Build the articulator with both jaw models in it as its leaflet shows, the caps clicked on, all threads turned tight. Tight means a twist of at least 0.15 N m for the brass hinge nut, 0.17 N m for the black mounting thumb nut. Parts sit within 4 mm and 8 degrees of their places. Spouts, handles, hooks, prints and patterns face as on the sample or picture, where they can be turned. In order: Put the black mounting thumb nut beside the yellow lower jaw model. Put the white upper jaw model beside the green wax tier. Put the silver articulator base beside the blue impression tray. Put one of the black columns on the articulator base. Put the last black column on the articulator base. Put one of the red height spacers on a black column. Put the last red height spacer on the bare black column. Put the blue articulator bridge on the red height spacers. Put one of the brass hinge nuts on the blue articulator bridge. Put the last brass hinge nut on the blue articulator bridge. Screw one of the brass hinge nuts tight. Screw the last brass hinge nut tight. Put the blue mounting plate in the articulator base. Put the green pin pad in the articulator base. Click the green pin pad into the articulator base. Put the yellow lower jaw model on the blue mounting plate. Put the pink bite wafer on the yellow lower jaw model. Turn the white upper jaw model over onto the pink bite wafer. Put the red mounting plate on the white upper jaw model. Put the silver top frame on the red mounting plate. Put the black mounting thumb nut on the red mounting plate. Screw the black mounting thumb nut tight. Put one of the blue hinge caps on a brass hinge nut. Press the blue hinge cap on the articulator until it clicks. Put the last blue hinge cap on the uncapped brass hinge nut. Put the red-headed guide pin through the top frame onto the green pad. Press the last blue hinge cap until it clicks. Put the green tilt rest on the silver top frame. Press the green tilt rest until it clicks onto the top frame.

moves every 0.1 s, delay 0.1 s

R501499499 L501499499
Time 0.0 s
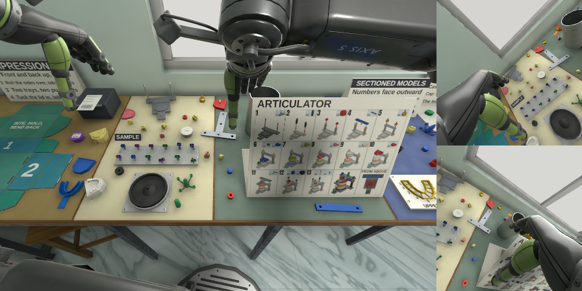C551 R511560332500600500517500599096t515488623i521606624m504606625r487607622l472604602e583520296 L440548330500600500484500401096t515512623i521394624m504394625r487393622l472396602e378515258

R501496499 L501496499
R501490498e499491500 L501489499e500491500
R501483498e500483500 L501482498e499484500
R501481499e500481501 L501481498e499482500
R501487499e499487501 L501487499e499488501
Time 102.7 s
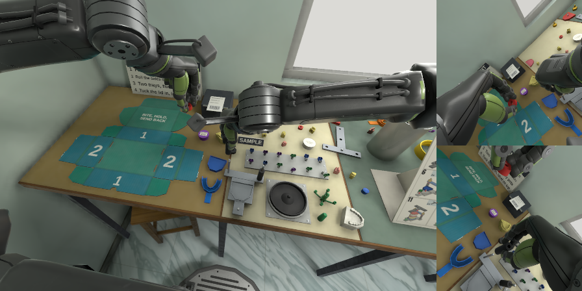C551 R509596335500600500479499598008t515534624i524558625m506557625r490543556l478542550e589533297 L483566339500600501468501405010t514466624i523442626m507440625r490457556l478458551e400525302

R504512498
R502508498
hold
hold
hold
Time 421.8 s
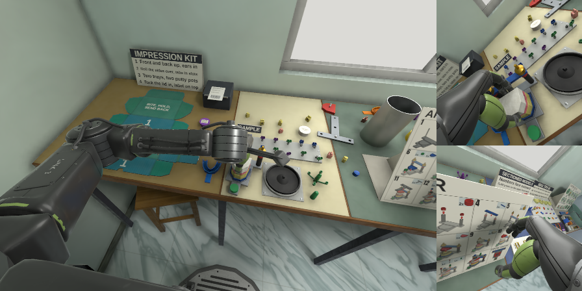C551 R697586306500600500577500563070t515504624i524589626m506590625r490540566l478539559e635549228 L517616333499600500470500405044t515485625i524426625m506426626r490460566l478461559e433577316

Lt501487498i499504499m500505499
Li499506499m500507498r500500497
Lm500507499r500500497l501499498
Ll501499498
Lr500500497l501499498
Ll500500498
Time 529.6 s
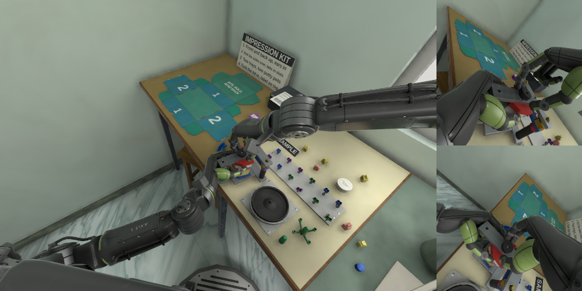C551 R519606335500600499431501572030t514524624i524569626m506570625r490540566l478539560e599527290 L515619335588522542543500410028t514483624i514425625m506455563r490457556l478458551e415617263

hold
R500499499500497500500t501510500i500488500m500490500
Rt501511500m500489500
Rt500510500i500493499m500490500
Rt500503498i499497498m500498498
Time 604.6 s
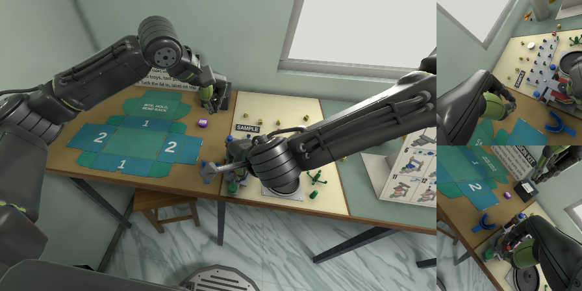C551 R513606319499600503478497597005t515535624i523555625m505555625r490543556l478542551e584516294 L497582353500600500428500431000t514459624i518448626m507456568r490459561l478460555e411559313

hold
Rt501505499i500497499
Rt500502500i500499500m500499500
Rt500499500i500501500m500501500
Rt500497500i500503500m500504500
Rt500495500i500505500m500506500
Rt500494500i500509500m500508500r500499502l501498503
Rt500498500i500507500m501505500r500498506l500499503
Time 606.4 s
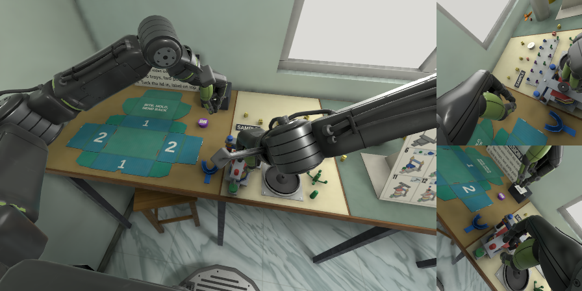C551 R522595320499600503479497598018t515530624i524563626m506564625r490541565l479540559e596509284 L497582353500600499428500431000t514459624i518448626m507456568r490459561l478460555e412559313

R530497502
R519498501 Li500502499
R509499500500501499500
hold
hold
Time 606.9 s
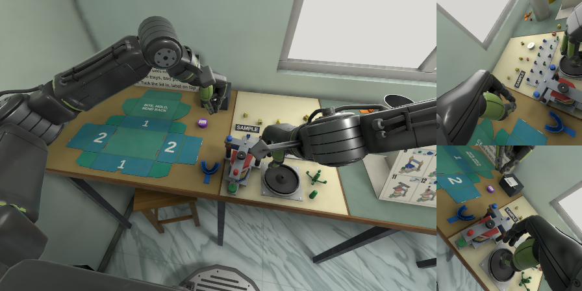C551 R534595322499600503481497598018t515530624i524563626m506564625r490540566l478539560e603509278 L497582353500600499428500431000t515459624i518448626m507456568r490459561l478460555e411559313

hold
Ri500501500
Rt500496501i500507501m499496498
Rt500483503i498520503m499485486
Rt500468501i495532501m499480468
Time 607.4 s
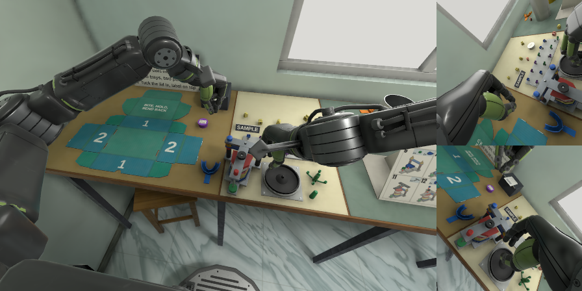C551 R534595322499600503481497598024t515525626i524571627m506558621r490540566l478539560e603509278 L497582353500600499428500431000t515459624i518447626m507456568r490459561l478460555e411559313

Rt500464498i495533497m500486459
Rt500473496i494523495m500496467
Ri495512497m501500482
Rm501499492
Rm501499496
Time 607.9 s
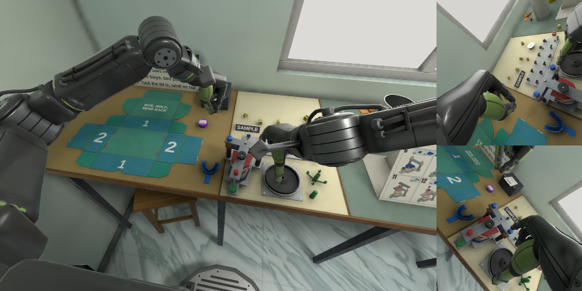C551 R534595322499600503481497598071t515489623i516606624m506544577r490540566l478539560e603509278 L497582353500600499428500431000t515459624i518447626m507456568r490459561l478460555e411559313

R500497499
R500491499500499500500m500500499
R500482499t500510501i500495501
R500469499500498500500t500516501i500488501
R501457499500497500500t500515501i500488501e503477474
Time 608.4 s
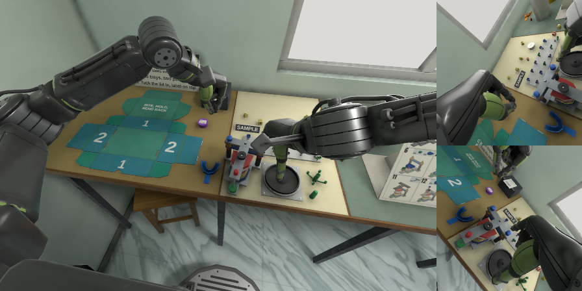C551 R533589322499600502480498598064t515493624i515601625m506543574r490540566l478539560e603507276 L497582353500600499428500431000t515459624i518447626m507456568r490459561l478460555e411559313

R500450499500496500500t500512500i500492499e503476471
R500448499499496500500t500514500i500491499e504482473
R504451498499497500500t500514500i500489500e508489475
R511458497499497500500t500513500i500487500e513497477
R524471495500496500500t500510500i500487500e522508476
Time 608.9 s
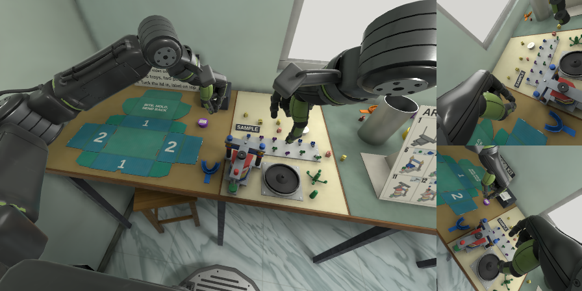C551 R535563321499600502473498596033t515515624i515583625m506543574r490540566l478539560e606496262 L497582353500600499428500431000t515459624i518447626m507456568r490459561l478460555e411559313

R537483493500496500500t500508500i500488500e531518473 Li500503499
R546493491500496500500t500508500i500489500e534527471
R549501491500496500500t501500500i500497500e532532471
R542512492499496500500t501506498i501492498m500500497r500501498l501501498e528535477 Li501503499
R533522493499496499500t501500500i500499500m499500500r500500501l501500500e524538485
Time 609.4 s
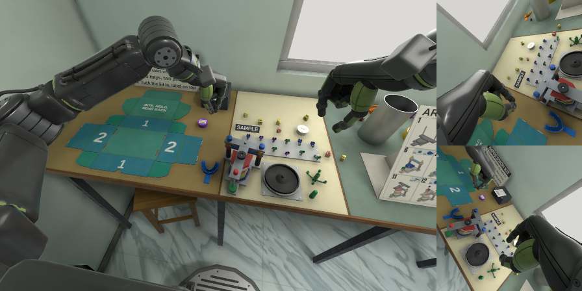C551 R556558318498600502467498594016t515525624i515569625m506543574r490540566l478539560e622507246 L497582353500600500428500431000t514459624i517448626m507456568r490459561l478460555e411559313

R523535495500496499500t500505499i500495499m500500499r500500499l501500499
R515545497500497499500t500506499i500494499m500500497r500500497l500500497
R510549497500497499500t500499500i499500500m500500501r500500501l500500501e510530499
R510550497500496500500t500502500i500498500m500500501r500500501l500500501e508531499
R510550497500496500500t500498501i500502501m500500503r500500503e507531498
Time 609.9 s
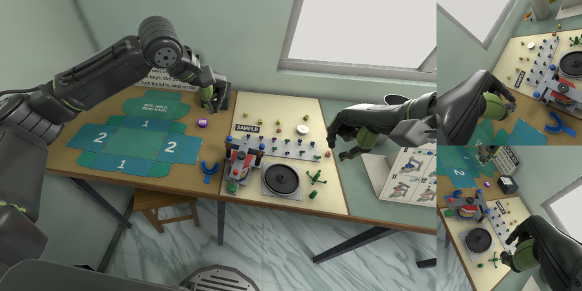C551 R567581317499600501460499592008t515530623i515563624m506543572r490540564l479539558e632526241 L497582353500600499428500431000t515459624i518448625m507456568r490459561l478460555e411559313

R511550497500496500500t500504499i501496499m500500499r500500499l500500499
R510549497500497500500t499498501i499502501m500500501r500500501l500500501
R510548497500497500500
R507542498500497499500i499503501
R505535498t500499500e500516505
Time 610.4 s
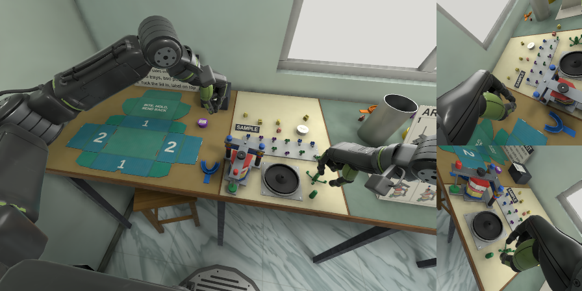C551 R574610316500600500453500588011t515528624i515565626m506543574r490540566l478539560e634541240 L497582353500600500428500431000t515459624i518448625m507456568r490459561l478460555e411559313

R502523499500499500500e501515502
R500512499
hold
hold
hold
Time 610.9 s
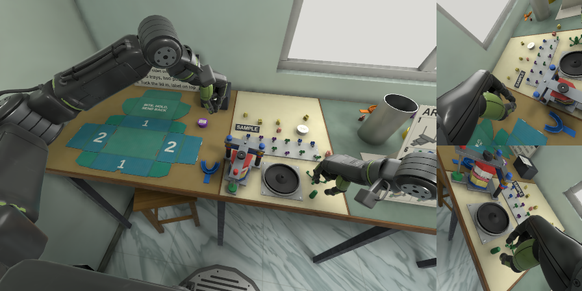C551 R574617315500600500452500588011t515528624i515565626m506543574r490540566l478539560e635545241 L497582353500600500428500431000t515459624i518448625m507456568r490459561l478460555e411559313

R499499499
R499500499
R499503499
R498508500501501500500 Li500503499
R497514500
R497518499
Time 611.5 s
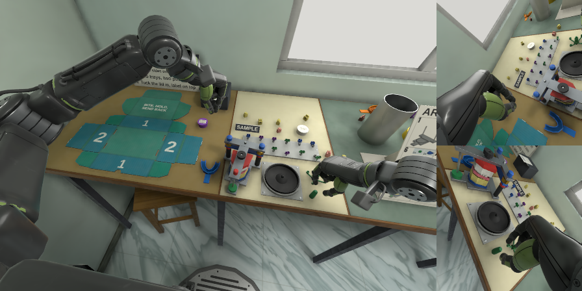C551 R574620316500600500453499588011t515528624i515565626m506543574r490540566l478539560e635545242 L497582353500600500428500431000t515459624i518448625m507456568r490459561l478460555e411559313

R498517499
R498513499
R499508499
R499503500
R499500500
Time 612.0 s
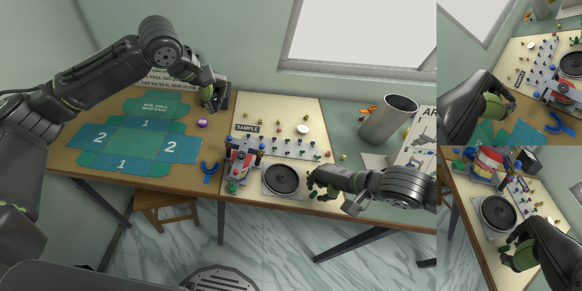C551 R573628315500600500453499588011t515528624i515565626m506543574r490540566l478539560e634548245 L497582353500600499428500431000t515459624i518448625m507456568r490459561l478460555e411559313

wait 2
Rt500505500i500495500
hold
Ri500494500
Rt500504500i501494500
Rt500504500i501494500
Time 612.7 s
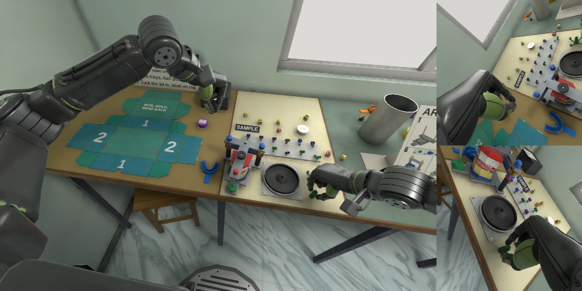C551 R573628316500600500453499588004t515533624i515560626m506543574r490540566l478539560e634548245 L497582353500600499428500431000t515459624i518448625m507456568r490459561l478460555e411559313

Rt500499500i500497500
Rt501504499i501495498r500500499l501500499
Rt501509497i501491496m500500497r500500497l501500497
hold
Rt501510497m500500497r500500497l501500497
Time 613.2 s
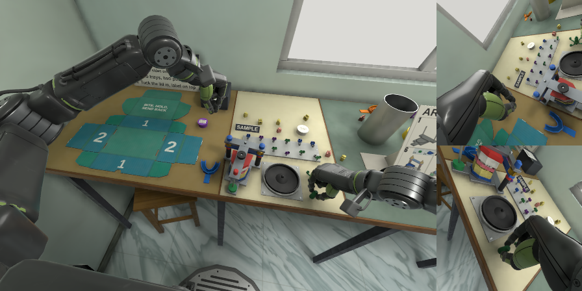C551 R573628316500600500453499588002t515533624i516557625m506543573r490540565l479539558e634548245 L497582353500600499428500431000t515459624i518448625m507456568r490459561l478460555e411559313

Rm500500497r500500497l501500497
Rm500500497r500500497
Ri501491498m500500497r500500497l500500498
Rm500500497r500500497l500500498
R499495499
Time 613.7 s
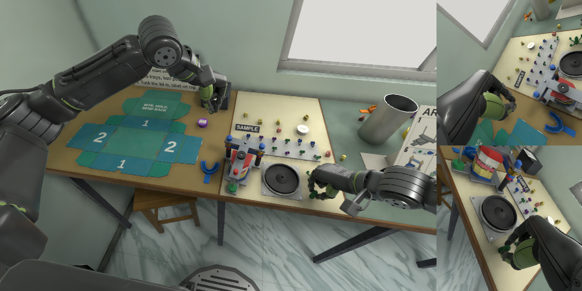C551 R573628316500600500453499588002t515534624i516558625m506543569r490540561l479539555e634548245 L497582353500600499428500431000t515459624i518448625m507456568r490459561l478460555e411559313

R499489499m500500497r500501497l500501498
R499479499
R497472500m500500497
R490470504500502499500
R481470509500503499500m500501498r499501499l500501499e495486519
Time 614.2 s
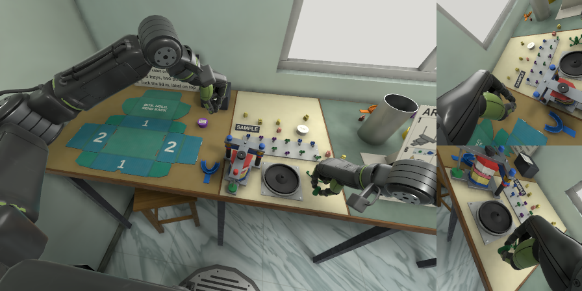C551 R573620316500600501453499588002t515534624i516557626m507544565r490541557l479540552e634546243 L497582353500600499428500431000t515459624i518448625m507456568r490459561l478460555e411559313

R470472515500504500500
R462473519500505500500
R459474521500505500500r500502499l500501499
R459474521500506500500
R459475520500506500500e473483544
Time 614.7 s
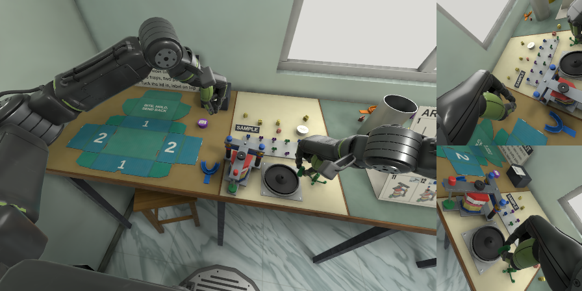C551 R557606324500600501460499592002t515534624i516557626m507545563r490542556l478541551e628540260 L497583353500600499428500431000t515459624i518448625m507456568r490459561l478460555e411559313

R459475520501506500500e468480542
R459476521501506500500
R460480522500505500500
R462489525500505500500
R465498527501505500500
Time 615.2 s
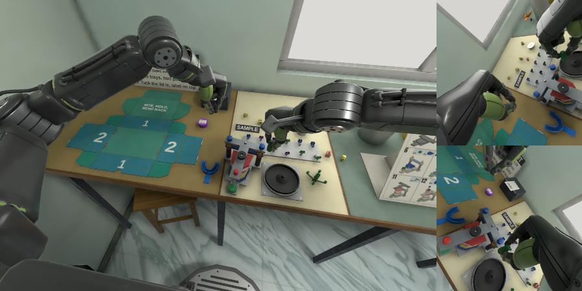C551 R535593336500600500471500596002t515534624i516557626m507545563r490543556l478542551e611530282 L497582353500600500428500431000t515459624i518448625m507456568r490459561l478460555e411559313

R473508522501504500500
R483513515500503500500e477506517
R492513507
R498508501
R501504499
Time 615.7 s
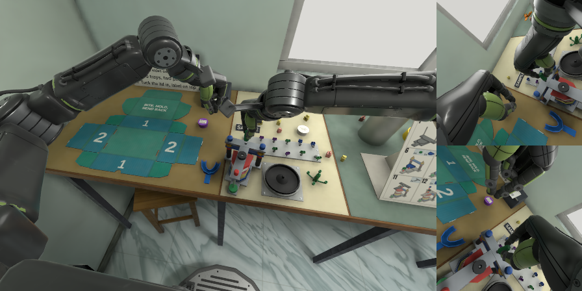C551 R522598347501600500477500597002t515534624i516557626m507545563r490543556l478542551e597532293 L497582353500600499428500431000t515459624i518448625m507456568r490459561l478460555e411559312

R501501499501500500500
hold
hold
hold
R502500499501500501500
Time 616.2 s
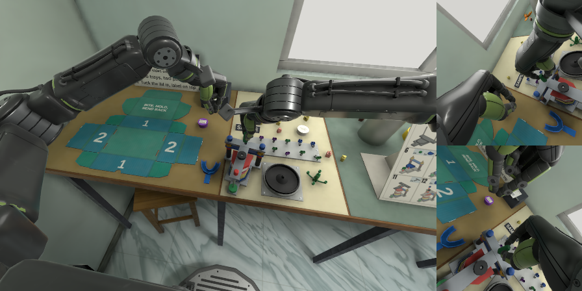C551 R522598347501600501477499597002t515534624i516557626m507545563r490543556l478542551e596533293 L497582353500600499428500431000t515459624i518448625m507456568r490459561l478460555e411559313

R504502499502500502500
R503503499
R501503499
R500504499500500501500
R500504499
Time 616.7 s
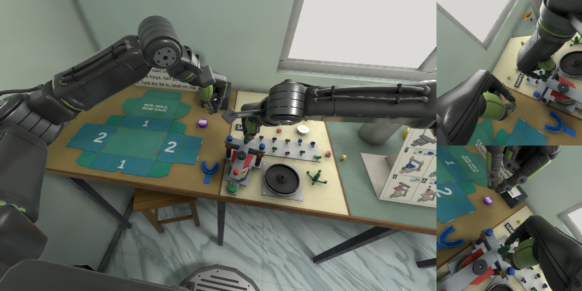C551 R522601347498600502477497597002t515534624i516557626m507545563r490543556l478542551e598535293 L497582353500600499428500431000t515459624i518448625m507456568r490459561l478460555e411559313

R501504499
R501503499
hold
hold
Rt500506498i501493497 L500495499
